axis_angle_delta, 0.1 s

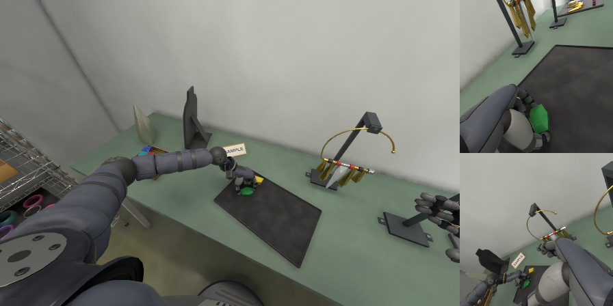R 334 -279 355, 20 94 -28, 95 -26 -16, 96, tips 15 -12 123, 21 106 124, 4 106 125, -13 107 122, -28 104 102. L 501 71 24, -24 -17 -96, -58 81 0, 32, tips 15 -14 125, 15 -80 126, 7 -43 74, -10 -40 66, -21 -39 60. Base. Camera 128 25 619, 68 22 -70, 31 -95 0

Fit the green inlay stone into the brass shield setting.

right thumb: 0.0 0.0 0.0
left position: 0.0 0.0 0.0; gripper: 1.6; thumb: 0.1 -0.5 -0.1; index: 0.1 0.6 -0.1; middle: 0.0 0.0 -0.1; ring: 0.0 0.0 0.0; little: 0.0 0.0 0.0
